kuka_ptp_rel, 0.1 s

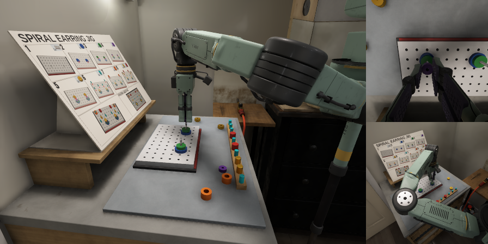R joints -47 106 79 105 71 96 119, 689 -65 99, 0 0 -100, 0 100 0, 19. Torso joints 618. Base. Camera 601 588 345, 14 -91 -38, -99 -14 -1

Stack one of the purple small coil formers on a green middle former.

PTP_REL {A1 -0.01, A2 -0.08, A3 0.09, A4 0.06, A5 0.09, A6 -0.08, A7 -0.01}
GRIP(0.0)
